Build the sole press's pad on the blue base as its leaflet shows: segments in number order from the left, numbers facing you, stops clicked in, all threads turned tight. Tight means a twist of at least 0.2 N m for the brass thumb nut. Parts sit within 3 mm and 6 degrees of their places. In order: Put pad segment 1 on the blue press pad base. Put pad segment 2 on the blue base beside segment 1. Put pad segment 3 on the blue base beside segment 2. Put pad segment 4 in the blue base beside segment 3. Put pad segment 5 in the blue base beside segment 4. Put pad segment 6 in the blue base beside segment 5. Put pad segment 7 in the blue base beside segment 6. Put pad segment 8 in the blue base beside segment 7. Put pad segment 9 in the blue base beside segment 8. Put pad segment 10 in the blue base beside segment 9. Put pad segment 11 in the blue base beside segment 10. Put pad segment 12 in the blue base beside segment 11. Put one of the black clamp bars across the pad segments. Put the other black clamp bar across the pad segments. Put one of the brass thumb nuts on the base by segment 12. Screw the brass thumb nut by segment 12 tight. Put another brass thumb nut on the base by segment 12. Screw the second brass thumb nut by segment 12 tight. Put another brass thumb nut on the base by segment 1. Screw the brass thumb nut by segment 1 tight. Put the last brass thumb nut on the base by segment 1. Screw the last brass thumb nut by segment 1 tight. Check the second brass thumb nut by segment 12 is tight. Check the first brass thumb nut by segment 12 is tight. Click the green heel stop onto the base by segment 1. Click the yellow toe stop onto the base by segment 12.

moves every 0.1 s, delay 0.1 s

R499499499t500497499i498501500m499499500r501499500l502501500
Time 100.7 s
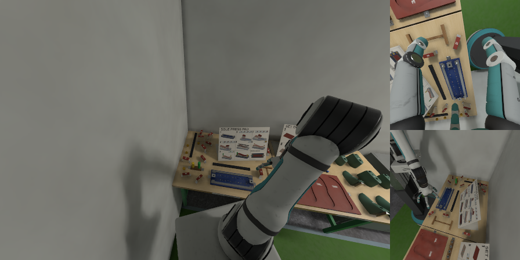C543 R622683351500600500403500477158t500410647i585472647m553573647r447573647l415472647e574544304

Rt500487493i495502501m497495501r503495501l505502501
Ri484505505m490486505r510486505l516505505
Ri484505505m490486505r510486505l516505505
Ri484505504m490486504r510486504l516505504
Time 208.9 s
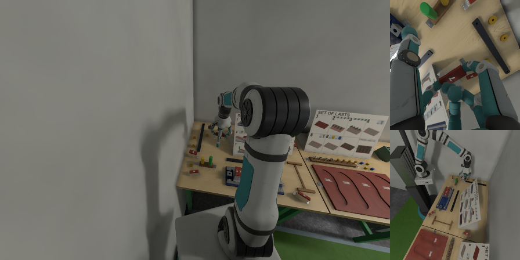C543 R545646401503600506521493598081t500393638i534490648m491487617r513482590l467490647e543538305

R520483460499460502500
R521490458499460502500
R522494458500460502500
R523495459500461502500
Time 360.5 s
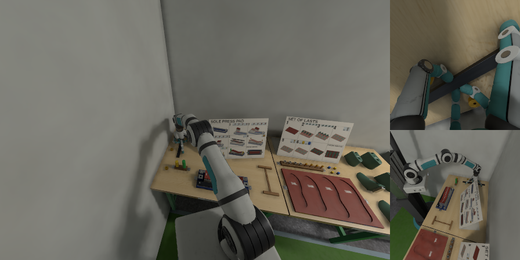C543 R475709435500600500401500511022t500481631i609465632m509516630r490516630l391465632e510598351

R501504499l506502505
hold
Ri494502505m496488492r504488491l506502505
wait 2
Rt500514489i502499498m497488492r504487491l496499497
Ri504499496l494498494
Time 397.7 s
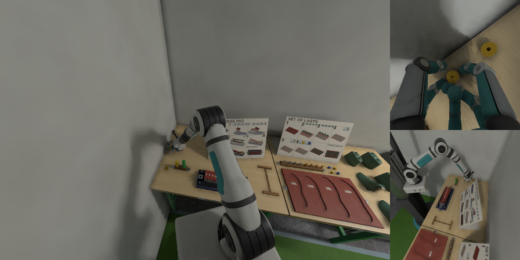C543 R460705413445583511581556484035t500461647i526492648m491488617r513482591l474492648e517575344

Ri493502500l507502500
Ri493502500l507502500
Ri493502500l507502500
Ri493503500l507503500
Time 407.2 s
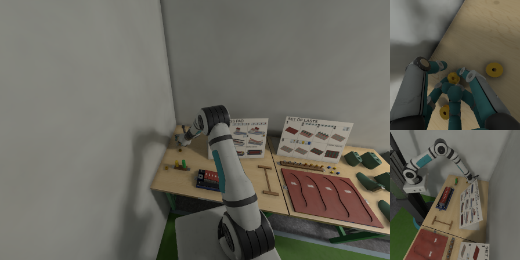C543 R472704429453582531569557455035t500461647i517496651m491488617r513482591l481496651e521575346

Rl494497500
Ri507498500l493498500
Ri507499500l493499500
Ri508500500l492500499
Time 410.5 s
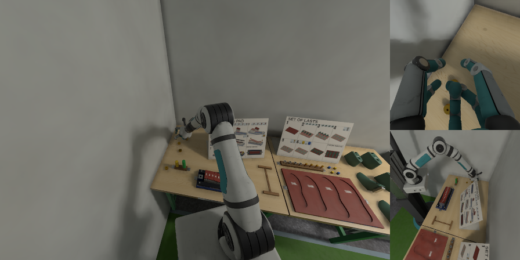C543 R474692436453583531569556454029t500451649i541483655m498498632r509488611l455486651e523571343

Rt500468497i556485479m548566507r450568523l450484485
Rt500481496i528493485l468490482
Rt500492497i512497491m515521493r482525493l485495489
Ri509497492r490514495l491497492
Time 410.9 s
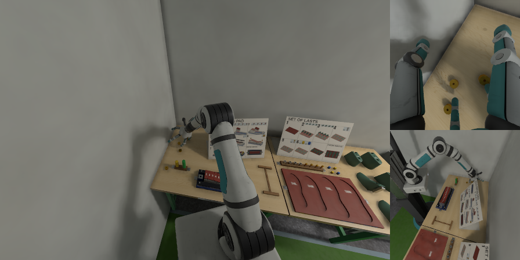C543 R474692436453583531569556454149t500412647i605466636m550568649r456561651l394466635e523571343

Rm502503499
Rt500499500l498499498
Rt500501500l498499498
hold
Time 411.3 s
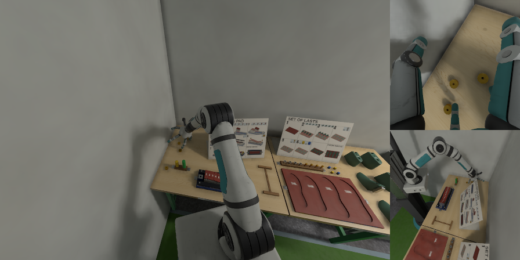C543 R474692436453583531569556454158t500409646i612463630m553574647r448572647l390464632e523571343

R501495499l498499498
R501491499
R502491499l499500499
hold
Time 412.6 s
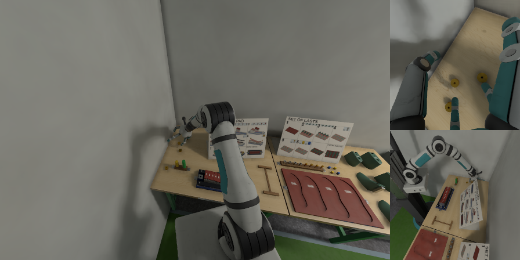C543 R474689436453583531569556454115t500443653i611463629m542558651r460555651l390464630e524570342

Rt500517498m490486501r510486500
Rt500510497m490486500r510486499
Rt500510496m490486499r510486499
Rt500509495m490486498r510486497
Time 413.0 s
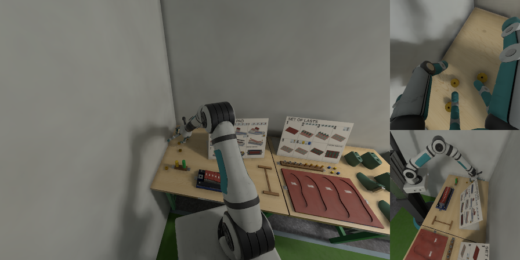C543 R474689436453583531569556454074t500464651i611464629m530541653r472539651l390464631e524570342

Rm491488497r509488496
R501498498501499500500m493491497r507491497
R503496493503494497500m495493497r504494498
R505494487505487493500m496495497r502497499
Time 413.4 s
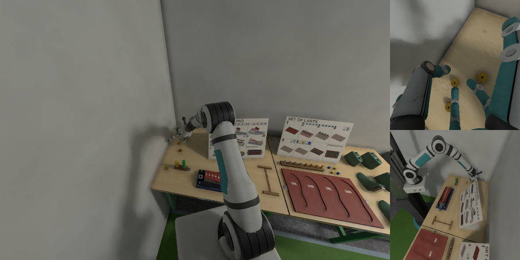C543 R474689435453583531570556456047t500472647i611464629m520528649r482526648l390464631e524569342

R507494481508478488500r501498499
R508497476510472484500
R509499475511468483500
R508500477511465483500
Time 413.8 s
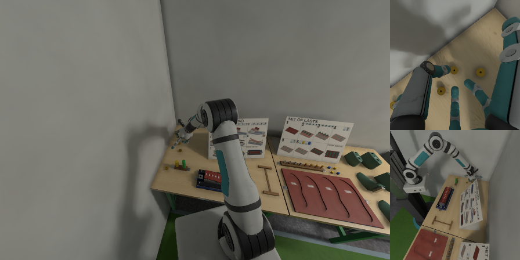C543 R477688426460587527590544492041t500472646i611463629m517524647r483523647l390464631e524564338

R508500478509464483500
R507500479508464484500
R507501480507464485500
R506501481506464486500
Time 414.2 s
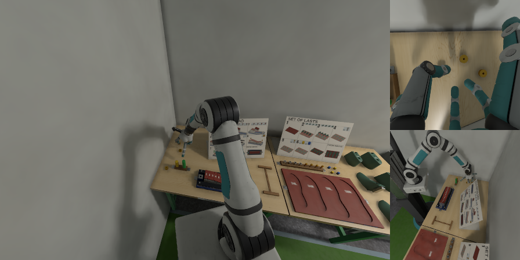C543 R480688417469593520586518548041t500472646i611463629m517524647r483523647l390464631e523560334

R504502483505467487500
R501502488504470489500
R496501500503469489500
R492501511502466489500
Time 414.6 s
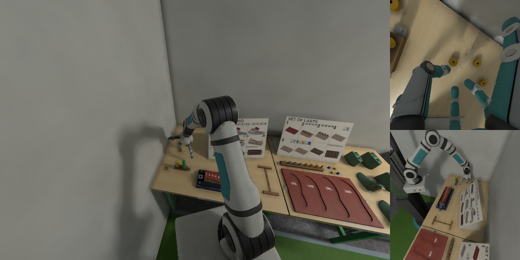C543 R481690411479597514553499585041t500472646i611463629m517524647r483523647l390464631e521558332

R490502517501464489500
R489501519501463490500
R488500520500462490500
R489501521499462491500
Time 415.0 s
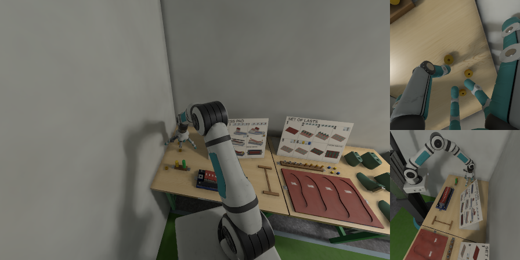C543 R477691418489599507499493600041t500472646i611463629m517524647r483523647l390464631e516566337

R489502521499466493500
R490503519499471494500
R492504514499478495500
R495505510499486497500
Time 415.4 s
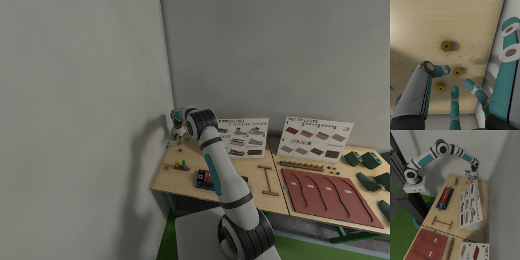C543 R472692427498600501451498587041t500472646i611463629m517524647r483523647l390464631e511579344

R498503505499493499500
hold
hold
hold
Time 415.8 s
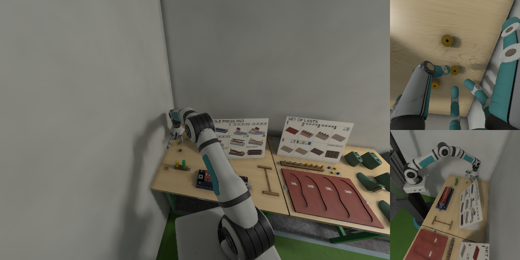C543 R471694429500600500443500582041t500472646i611463629m517524647r483523647l390464631e509585346

hold
R501511500
R501522501
R502524501
R502517500
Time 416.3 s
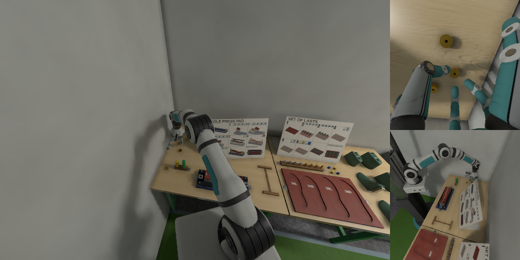C543 R471699429500600500443500582041t500472646i611463629m517524647r483523647l390464631e508588347

R501508499
R501502499
hold
hold
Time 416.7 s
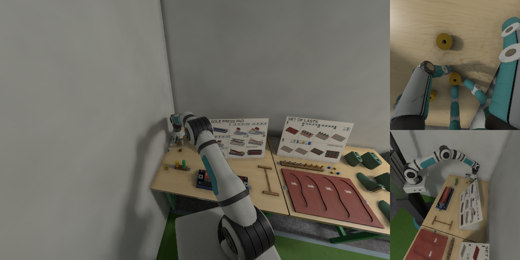C543 R471704430500600500443500582041t500472646i611463629m517524647r483523647l390464631e508591348

Rt500501500i502500500m499498500r502498500l497499498
Rt500505500m497495500r504495500
Rt500508500m495492500r506493500
Rt500511500m494491499r504495499l499500500
Rt500505500m496495499r504495499
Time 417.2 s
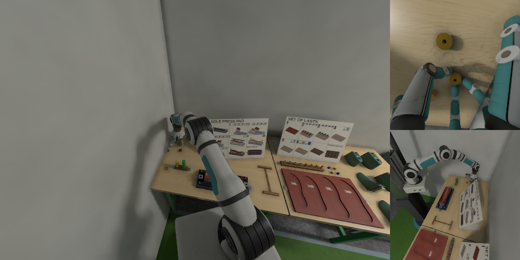C543 R471704430500600500443500582030t500478647i613463629m514519647r487518647l387463628e508591348

Rt500505500m497496500r503496500
Rt500509495i497501502m494492495r505492496l503501503
Rt500519488i494502505m489485489r510486490l506502505
Rt500521486i494502505m488483487r511484488l506502505
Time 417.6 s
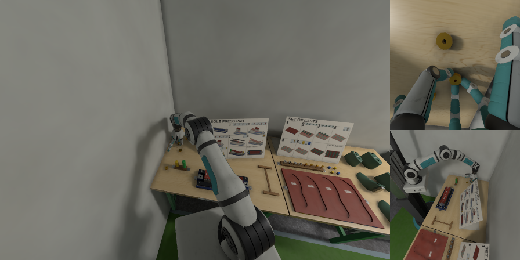C543 R471704430500600500443500582021t500482647i611464630m511516647r489515647l388464630e508591348

Rt500514491i494502505m493488492r507491493l506502505
Ri494502505l506502505
Rt500515491i494502505m494487492r507491494l506502505
Rt500517490i494502504m492485491r508489493l506502504
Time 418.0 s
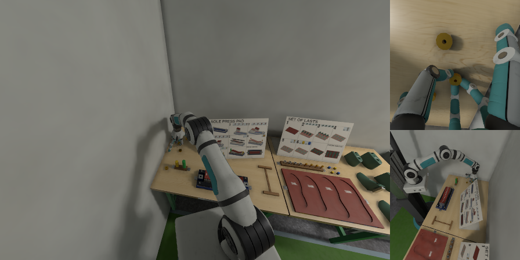C543 R471704430500600500443500582020t500482646i604466636m510515646r490514645l395466636e508591348

Rt500517489i494502504r509489492l506502504
Ri493502504m492485490l507502504
Ri493502504l507502504
Ri493502504l507502504
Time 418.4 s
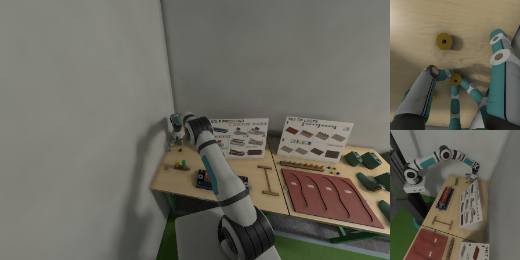C543 R471704430500600500443500582019t500483645i597469641m511515646r490514645l403468641e508591348

Ri508497494l492497494
Ri511496493l489496492
Ri511496492
Ri510497492l489497491
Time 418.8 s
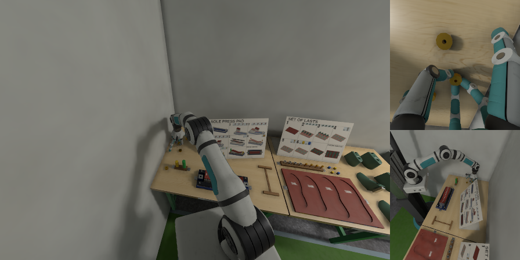C543 R471704430500600500443500582019t500483645i602467638m511515646r491514645l398467637e508591348

Ri508498493l492498493
Ri507498494
hold
hold
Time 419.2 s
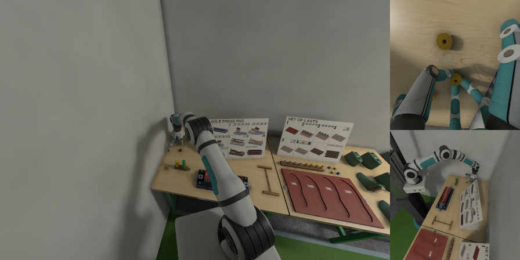C543 R471704430500600500443500582019t500483645i611464630m511515646r491514645l390464630e508591348

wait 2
R501486499
R502471497
R507456492
R513448485
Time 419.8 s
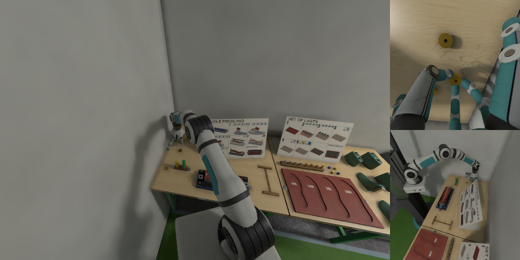C543 R471698429500600500443500582019t500483645i612464629m511515646r491514645l390464630e509587347

R522449476
R530456466500499500500
R535466459
R539475455499499500500
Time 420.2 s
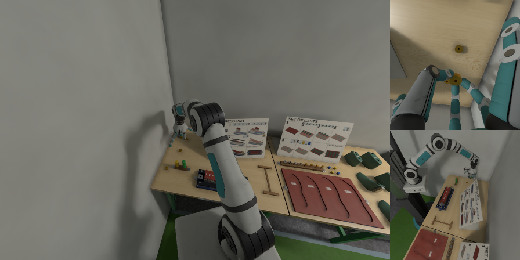C543 R480677419500600501443499582019t500483645i612464629m511515646r491514645l390464630e516565336

R541485453
R542491452499499500500
R543495451
R543498451499499499500
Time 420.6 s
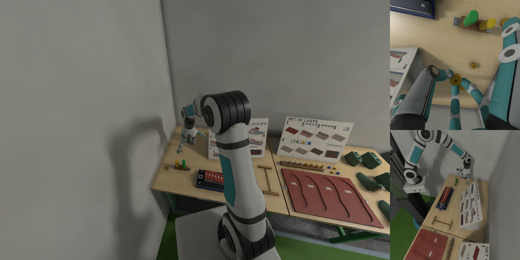C543 R497670400499600501442499581019t500483645i612464629m511515646r491514645l390464630e526548320

R545499452499498499500
R546500454
R548500457
R550499459499499500500
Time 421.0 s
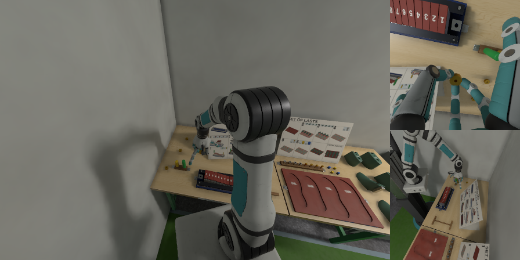C543 R516669379499600501440499580019t500483645i612464629m511515646r491514645l390464630e535538305

R552499462
R555500466500499499500
R558500471500498499500
R560500477
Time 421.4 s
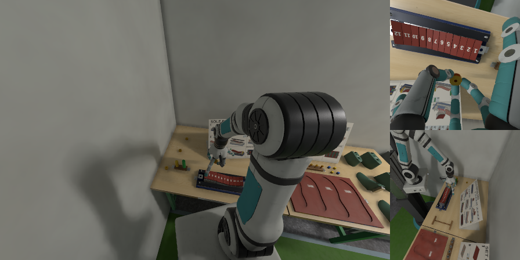C543 R539669362499600501439499579019t500483645i612464629m511515646r491514645l390464630e542534291

R562501483
R563503489499499499500
R561511492
R557521494
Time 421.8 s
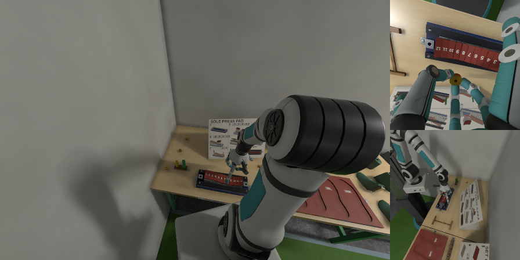C543 R565670355498600501437499578019t500483645i612464629m511515646r491514645l390464630e547533288

R544531496
R529536497500499498500
R515532499
R506523500
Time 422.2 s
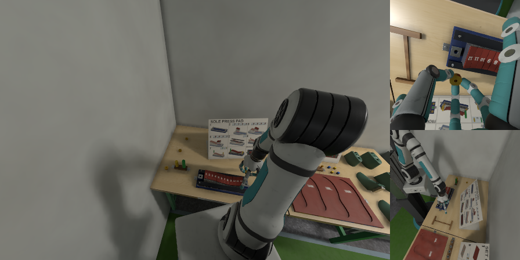C543 R584683352499600500437499577019t500483645i612464629m511515646r491514645l390464630e556537300

R502511500
R500503499
hold
hold
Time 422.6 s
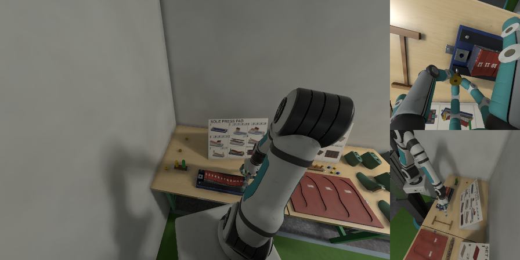C543 R585689352500600500436500577019t500483645i612464629m511515646r491514645l390464630e560540305

hold
hold
hold
R500500500
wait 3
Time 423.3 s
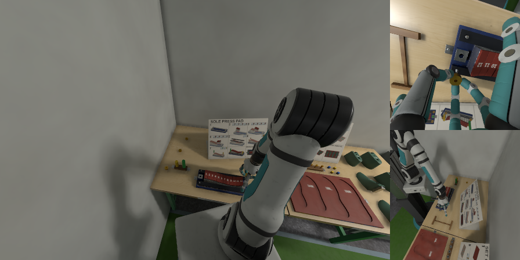C543 R585689352500600500436500577019t500483645i612464629m511515646r491514645l390464630e560540305

R498504499
R496508499
R497508499
R499506499
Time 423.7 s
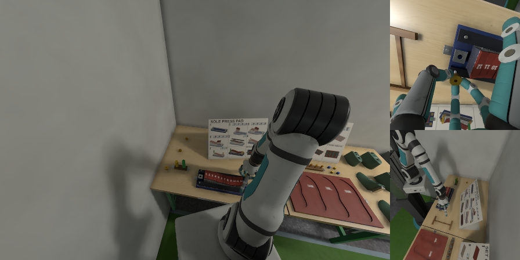C543 R584692352500600500436500577019t500483645i612464629m511515646r491514645l390464630e560541307

hold
hold
hold
R500501500
R501503500
